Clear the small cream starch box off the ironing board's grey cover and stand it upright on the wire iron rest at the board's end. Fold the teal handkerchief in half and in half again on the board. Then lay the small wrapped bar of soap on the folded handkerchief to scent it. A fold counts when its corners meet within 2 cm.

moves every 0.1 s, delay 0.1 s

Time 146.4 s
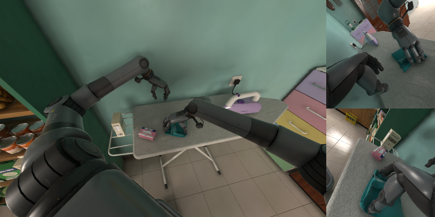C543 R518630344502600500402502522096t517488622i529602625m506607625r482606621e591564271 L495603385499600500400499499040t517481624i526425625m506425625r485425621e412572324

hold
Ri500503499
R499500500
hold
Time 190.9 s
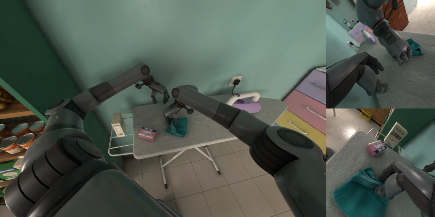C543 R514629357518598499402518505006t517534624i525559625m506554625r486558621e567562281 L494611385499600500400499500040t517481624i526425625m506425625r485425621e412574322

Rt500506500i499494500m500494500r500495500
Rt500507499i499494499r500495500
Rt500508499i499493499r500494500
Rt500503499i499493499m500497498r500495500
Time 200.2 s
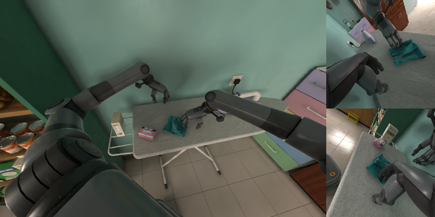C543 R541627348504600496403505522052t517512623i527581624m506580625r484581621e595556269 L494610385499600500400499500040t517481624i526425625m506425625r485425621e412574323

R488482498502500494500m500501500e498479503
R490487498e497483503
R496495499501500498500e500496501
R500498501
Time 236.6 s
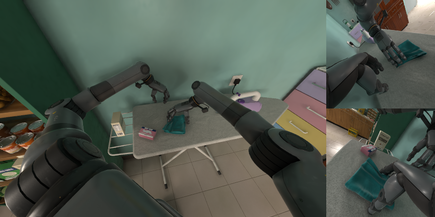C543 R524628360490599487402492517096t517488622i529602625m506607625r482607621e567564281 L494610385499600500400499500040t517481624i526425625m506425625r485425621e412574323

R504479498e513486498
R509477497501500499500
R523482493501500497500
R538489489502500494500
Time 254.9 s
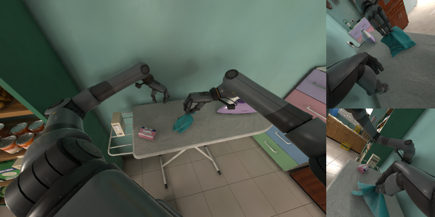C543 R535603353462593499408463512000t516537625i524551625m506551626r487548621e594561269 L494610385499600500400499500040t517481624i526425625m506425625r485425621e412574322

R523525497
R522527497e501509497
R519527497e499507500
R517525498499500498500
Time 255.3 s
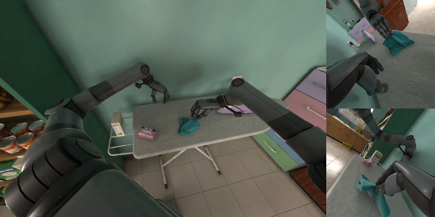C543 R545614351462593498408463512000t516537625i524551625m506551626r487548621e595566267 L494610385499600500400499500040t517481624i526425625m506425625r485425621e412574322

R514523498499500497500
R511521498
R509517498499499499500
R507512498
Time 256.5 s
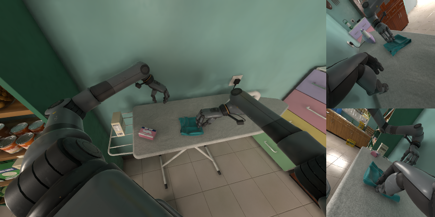C543 R554628350471595494405472512000t516537625i524552625m506551626r487548621e592570268 L494610385499600500400499500040t517481624i526425625m506425625r485425621e412574323

R496501500498500490500t500491499i501514500m500515500r499514500
R495500500499500492500t501489499i501515500m500512499r499515500
R495499500500500493500t500488499m500513499r499511500
R496499500500500494500t500492499i501505498m500506499e500491503
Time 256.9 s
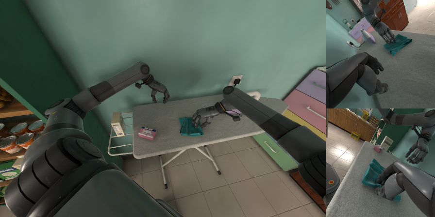C543 R553628350483598492402485513015t517531624i525562626m506563625r486561621e592566269 L494610385499600500400499500040t517481624i526425625m506425625r485425621e412574322

R496499500499500495500t500495500i500502499m500502500
R497499500t500500501r500501500
Rt500502500
R499500500t500503500
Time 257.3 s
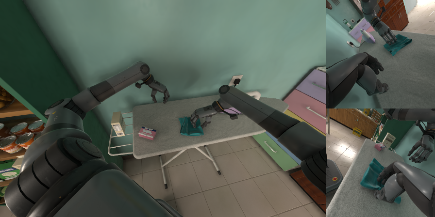C543 R552628350491599491401492513027t517524624i525567624m506567624r486567621e592563270 L494610385499600500400499500040t517481624i526425625m506425625r485425621e412574322

hold
Rt500503500i500499500r500496500
Rt500506499i500497500m500499500r500495500
Rt501508498i500496499m500498499
Rt501506499m500498500r500497500
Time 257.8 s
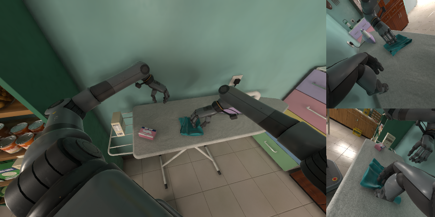C543 R552628350490599491401492513023t517527623i525567624m506567624r486565621e592563270 L494610385499600500400499500040t517481624i526425625m506425625r485425621e412574323

Rt500501500i500499500
hold
Rt500498501r500499500
Rm500499500r500498500
R500500500499500496500t500498500
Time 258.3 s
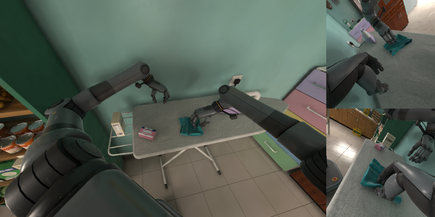C543 R552628350490599491401492513016t517532623i525564624m506565624r486561621e592563270 L494610385499600500400499500040t517481624i526425625m506425625r485425621e412574322

R500500500498500491500t500499500
R496500500497500489500
R493499501498500490500
R492499501499500492500
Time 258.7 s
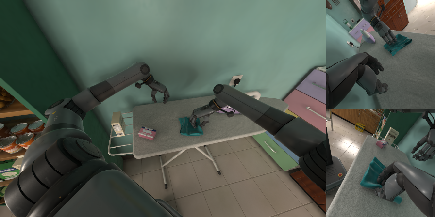C543 R551628350502599487401504513017t517531623i525564624m506564624r486559621e590561272 L494610385499600500400499500040t517481624i526425625m506425625r485425621e412574323

R491499500499500495500t500499500
R491500500500500497500
R492500500500500499500
R495500500
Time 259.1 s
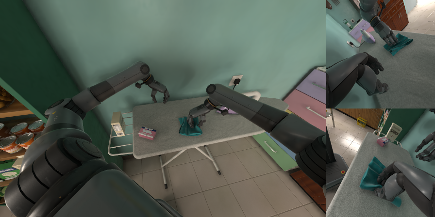C543 R548628350509599487401511513017t517530623i525564624m506563624r486559621e588559273 L494610385499600500400499500040t517481624i526425625m506425625r485425621e412574323

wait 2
R500500500
Ri500501500
R497500500
R495500500
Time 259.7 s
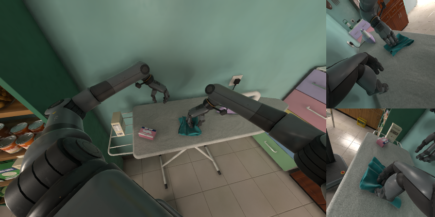C543 R547628350509599486401511513018t517530623i525564624m506563624r486559621e587559274 L494610385499600500400499500040t517481624i526425625m506425625r485425621e412574323

R495500500
R496499500
R498497500
R500493500
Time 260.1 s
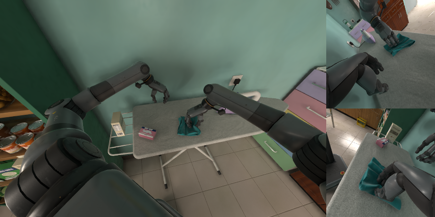C543 R545627350509599486401511513018t517530623i525565624m506564624r486559621e587559274 L494610385499600500400499500040t517481624i526425625m506425625r485425621e412574322

R503487500e502490500
R505482499t500497501i500502501m500503501r499508500
R510480498502500502500
R516479497504500504500i500502500
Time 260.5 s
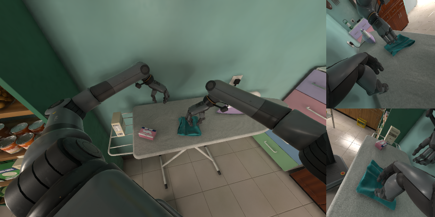C543 R546622350509599487401510513021t517528623i525566625m506565625r486563621e588556274 L494610385499600500400499500040t517481624i526425625m506425625r485425621e412574322

R525483496504500505500m500501500
R531489495503500504500
R528495496502500504500
R520499497501500504500
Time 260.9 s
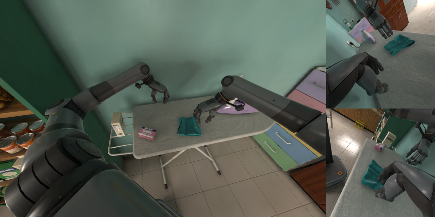C543 R557615349503600493401504514024t517527624i525567625m506567625r486567621e596555268 L494610385499600500400499500040t517481624i526425625m506425625r485425621e412574323

R511500499500500503500
hold
hold
hold
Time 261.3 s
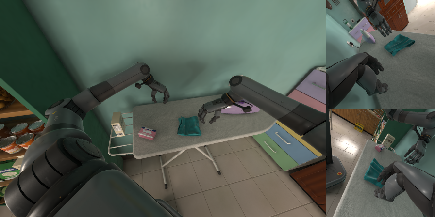C543 R561616348499600493401500513024t517527624i525567624m506567625r486567621e599556266 L494610385499600500400499500040t517481624i526425625m506425625r485425621e412574322

L506500500501503499500
L512500501503506498500
L519500501505510497500
L523500501506513497500
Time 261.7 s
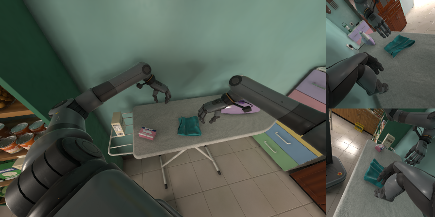C543 R561615348499600493401500514024t517527624i525567624m506567625r486567621e599556266 L498611385501600503400501506040t517481624i526425625m506425625r485425621e414575323

L526501502507514496500
L526501502507514496500
L526502502508514496500
L526502502508514496500
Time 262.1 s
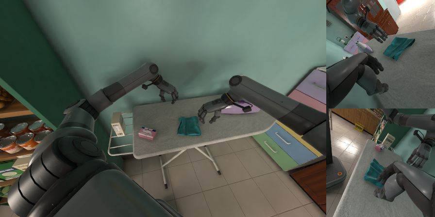C543 R561615348499600493401500514024t517527624i525567624m506567625r486567621e599556266 L509611386508599512404504527040t517481624i526425625m506425625r485425621e421579327

L526504502507514496500
L525505502507514496500
L525506502507514496500
L525507502508514496500
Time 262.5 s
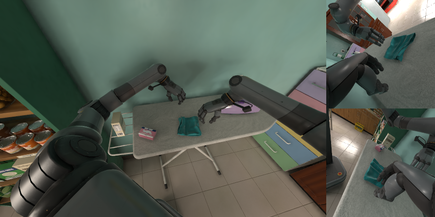C543 R561615348499600493401500514024t517527624i525567625m506567625r486567621e599556266 L519613387516597519411506545040t517481624i526425625m506425625r485425621e430582331

L525508502508515496500
L524509502507514496500
L524509502507514496500
L523510502507514496500
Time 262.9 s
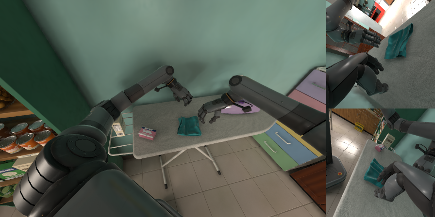C543 R561615348499600493401500514024t517527624i525567624m506567625r486567621e598556266 L532617389528593525425505566040t517481624i526425625m506425625r485425621e440584334

L523511503507514496500
L522510503507513496500
L517508502506510497500
L511505501504507498500
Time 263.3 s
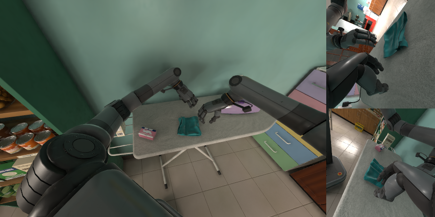C543 R561616348499600493401500514024t517527624i525567624m506567625r486567621e598556266 L542621390538588527440501580040t517481624i526425625m506425625r485425621e450585335

L505502500
hold
L500500500
hold
R498500500501500500500t500498500i500502500m500502500r500502500
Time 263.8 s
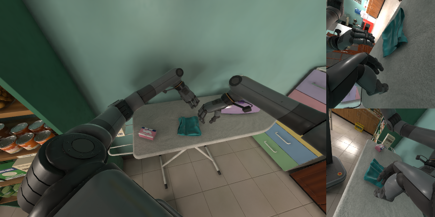C543 R561615348499600493401500514024t517527624i525567624m506567625r486567621e599556266 L544622390541587527444500583040t517481624i526425625m506425625r485425621e454585336

R485500499503500501500t500492500i501508500m500508500r499508500e503496498
R471500498505500502500t500487500i501513500m500513500r499511500
R465500498505500503500t500483500i502516500m500516500r499515500
R464500499506501503500t500482499i502517500m500517499r498517500
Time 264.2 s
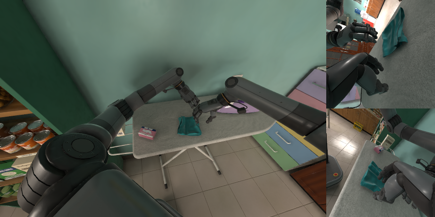C543 R554615348498600497401498513038t517520624i526574625m506574625r485574621e599554265 L544621390540587527444500583040t517481624i526425625m506425625r485425621e453585336

R463501499506501503500t500486499i501513500m500513499r499514500
R464501498506501503500t500492500
R464501498506500503500m500503500e497499503
R464501498506500503500
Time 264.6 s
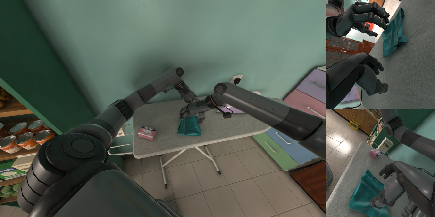C543 R536615348493600506401492514075t517501624i528592625m506592624r483592621e600556265 L544621390540587527444500583040t517481624i526425625m506425625r485425621e454585336

R464500499506501503500
R465501499506501503500
R465501498506501503500
R467502498506500503500e492499507
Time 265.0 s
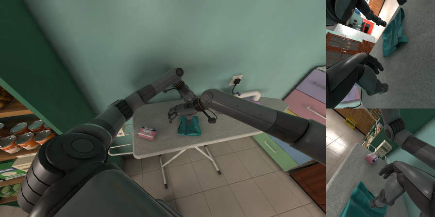C543 R521616348489598515402487514075t517501624i528592625m506593624r483592621e597556267 L544621390540587527444500583040t517481624i526425625m506425625r485425621e454585336

R479505499 Le498497500
R492509500
R499512501
R501513501
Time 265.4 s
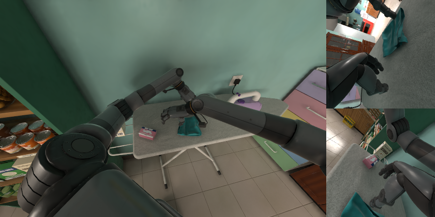C543 R513619348487597519402485514075t517501624i528592625m506593624r483592621e595556269 L544622390541587528444500583040t517481624i526425625m506425625r485425621e454585336

R500511501
R499511501
R500511501
R501509502
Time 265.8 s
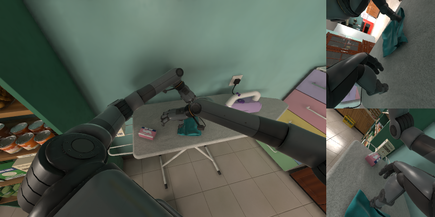C543 R513624348487597519402484514075t517501624i528592625m506593624r483592621e594560269 L544622390540587527444500583040t517481624i526425625m506425625r485425621e453585336

R501505504
R501501506
R500500507
R501500508
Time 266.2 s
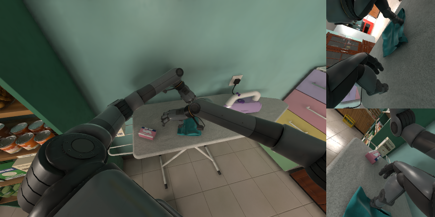C543 R513626350487597519402484513075t517501624i528592625m506593624r483592621e592562270 L544622390540587527444500583040t517481624i526425625m506425625r485425621e453585336

R501499507
R501499507
R500499507
R500499507
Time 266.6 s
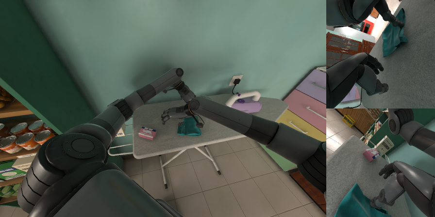C543 R514626354487597519402484514075t517501624i528592625m506593624r483592621e590563271 L544622390540587528444500583040t517481624i526425625m506425625r485425621e453585336

hold
hold
hold
hold
R501499504
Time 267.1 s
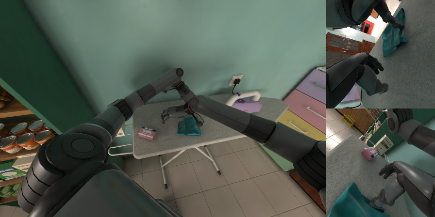C543 R514626355487597519402484513075t517501624i528592625m506593624r483592621e589563272 L544622390540587527444500583040t517481624i526425625m506425625r485425621e453585336

R500499507
R500500508
R500500509
R501499509
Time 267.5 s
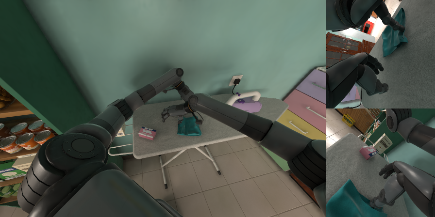C543 R514626358487597519402485513075t517501624i528592625m506593624r483592621e587564273 L544622390540587527444500583040t517481624i526425625m506425625r485425621e453585336

R501499509
R501499509
R501499508
R500499507
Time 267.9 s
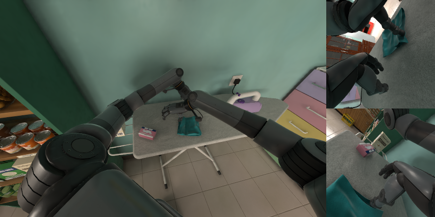C543 R514625362487597519402484513075t517501624i528592625m506593624r483592621e583565275 L544622390540587528444500583040t517481624i526425625m506425625r485425621e453585336

R500500507
R498501506
R496501504
R495501503
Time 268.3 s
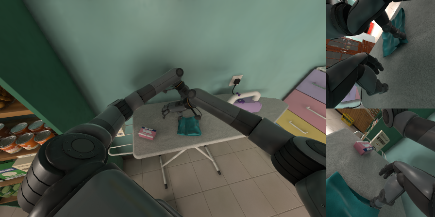C543 R514626365487597519402484513075t517501624i528592625m506593624r483592621e580565276 L544622390540587527444500583040t517481624i526425625m506425625r485425621e453585336

R495502503
R495502502
R494501502
R494500501
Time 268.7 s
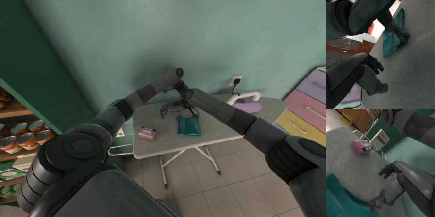C543 R512626366487597519402485514075t517501624i528592625m506593624r483592621e577566277 L544622390540587527444500583040t517481624i526425625m506425625r485425621e453585336

R494499501
R494497502e495494503
R493493502e496493502
R494488501e499493501
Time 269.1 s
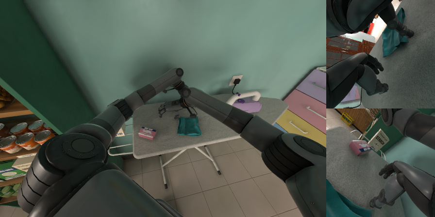C543 R509625367487597519402485514075t517501624i528592625m506593624r483592621e575565278 L544622390540587527444500583040t517481624i526425625m506425625r485425621e453584336

R496484499e502492501
R502482494e511490498
R507481488
R515485483
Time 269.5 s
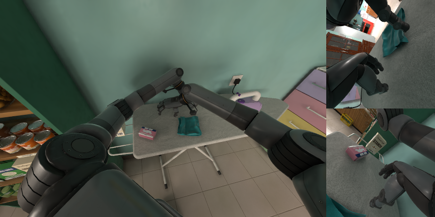C543 R508618365487597519402485513075t517501624i528592625m506593624r483592621e577561278 L544622390541587527444500583040t517481624i526425625m506425625r485425621e454584336

R520491481
R514496487
R505499495
hold
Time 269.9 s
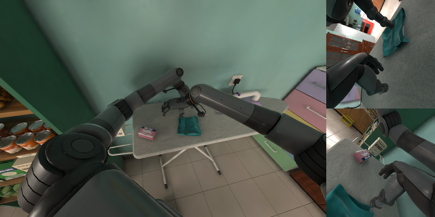C543 R514615359487597520402484514075t517501624i528592625m506593624r483592621e587559274 L544621390540587528444500583040t517481624i526425625m506425625r485425621e453585336

L499500500
hold
hold
R512501498497500500500t500504500i499494500m500494500r500495500
